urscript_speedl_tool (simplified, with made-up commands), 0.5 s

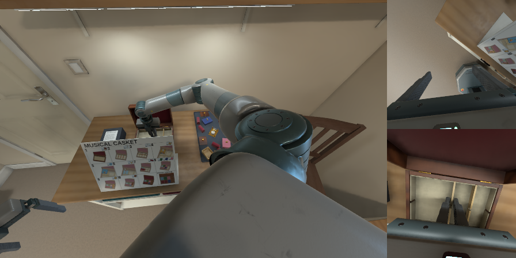R -269 736 506, 0 100 2, 100 0 10, 14. L -548 579 7, 0 100 0, 64 0 76, 128. Base. Head -50 52. Camera 769, 0 79 61, 100 0 0

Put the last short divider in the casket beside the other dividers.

right: speedl(in_tool([-0.005, 0.103, -0.085, 0.00, 0.00, 0.00]), a=5)
right: rq_move(227)
left: speedl(in_tool([0.000, 0.000, 0.000, 0.00, 0.00, 0.00]), a=5)
left: rq_move(0)
set_base([0.000, 0.000, 0.000])
set_head([0.00, 0.00])
